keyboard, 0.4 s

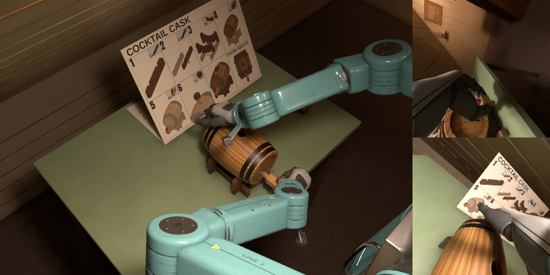R 50 828 637, 0 100 1, -54 -1 84, 0, tips 64 95 80, 23 80 105, 4 84 111. L 191 866 504, -32 85 41, -73 6 -69, 17, tips 15 -31 124, 21 -63 125, 4 -64 125. Base. Camera 1705, 1 80 60, 100 -1 0

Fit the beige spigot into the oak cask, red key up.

R> r2 s2 L> a6 w5 j1 x15
